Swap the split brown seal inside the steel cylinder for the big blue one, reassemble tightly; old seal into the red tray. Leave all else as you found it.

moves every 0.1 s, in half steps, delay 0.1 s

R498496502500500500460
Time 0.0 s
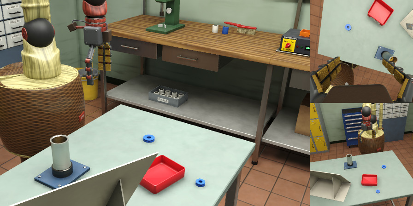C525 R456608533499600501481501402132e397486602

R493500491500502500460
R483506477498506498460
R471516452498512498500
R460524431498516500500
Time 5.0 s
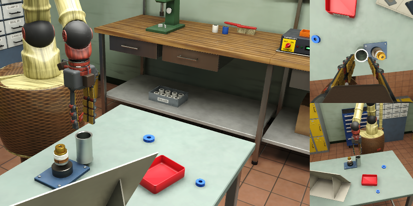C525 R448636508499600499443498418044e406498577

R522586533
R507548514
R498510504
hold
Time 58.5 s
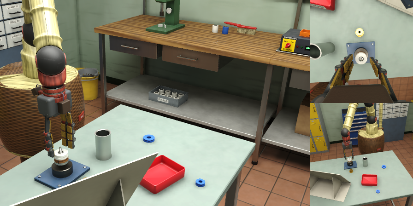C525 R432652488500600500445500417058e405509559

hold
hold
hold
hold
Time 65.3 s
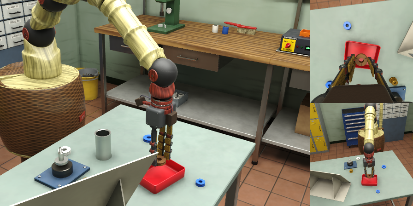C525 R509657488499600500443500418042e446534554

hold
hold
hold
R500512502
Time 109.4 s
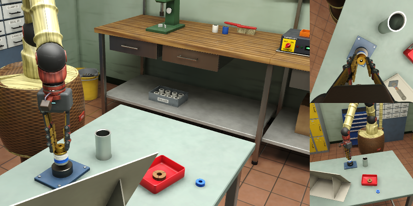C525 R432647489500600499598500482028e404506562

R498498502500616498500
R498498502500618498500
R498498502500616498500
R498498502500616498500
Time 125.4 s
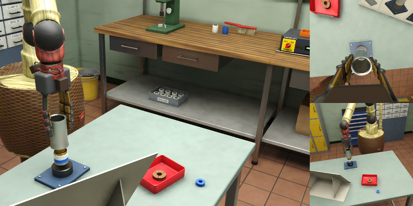C525 R431632489500600500444500417054e401500568

R500544502
R500544500
R498548504
R498546504
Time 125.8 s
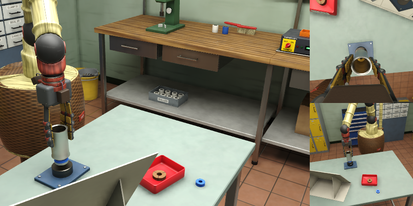C525 R432642489500600500443500418054e402503565

R498538502
R498528502
R498514504
R500500504
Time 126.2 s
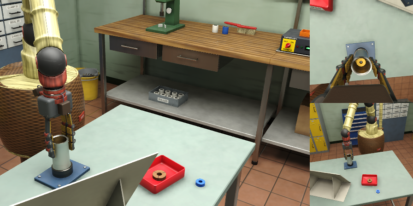C525 R432650489500600500443500417054e404508560

hold
hold
R498500504500500500512
hold
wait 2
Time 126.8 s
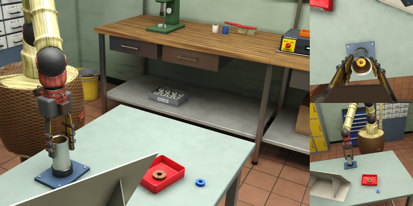C525 R432650489500600500443500418054e404508560

hold
hold
R498492502500500500534
R498478502
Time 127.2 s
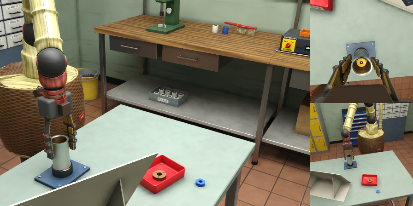C525 R432650489500600500443500418066e404508560

R500456502
R500428502
R498406506
R491398517
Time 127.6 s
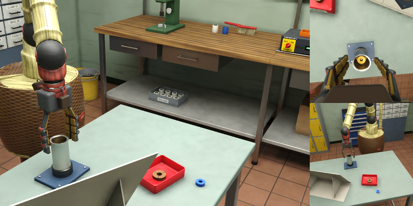C525 R432640489500600500443500418097e402502566

R486404531
R481424543
R481442547
R483464539
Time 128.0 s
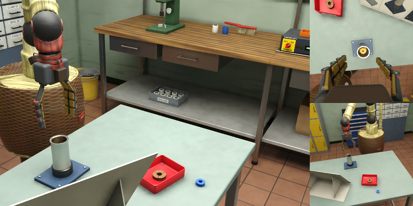C525 R430624494500600499444500417100e398496576

R490478525
R495490512
hold
hold
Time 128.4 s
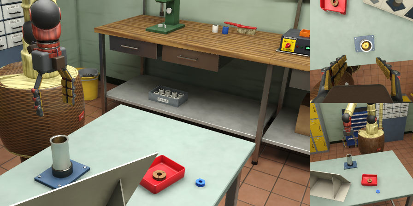C525 R428619499500600500443500417100e396493582

hold
hold
hold
hold
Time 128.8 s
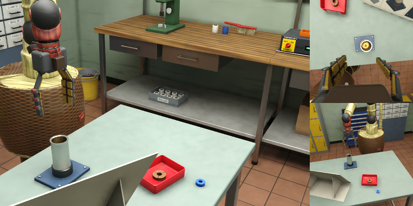C525 R428619499500600500443500418100e396493582

hold
hold
hold
hold
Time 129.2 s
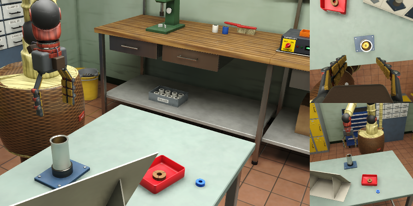C525 R428619499500600500443500418100e396493582

done
